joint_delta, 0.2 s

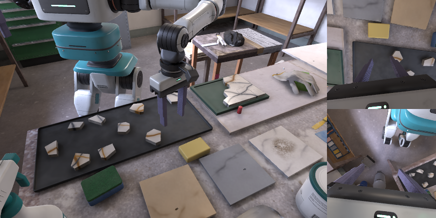R joints 132 49 -98 121 -54 97 -108, 321 -189 291, 0 0 -100, 0 100 0, 128. L joints 90 83 -94 104 -91 86 72, 393 460 74, 0 0 -100, 78 -62 0, 64. Torso joints 307. Camera 870 540 508, -75 -17 -64, -21 98 -2

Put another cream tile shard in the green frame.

R499501499501500499500500 L522429449475503466681500 T501
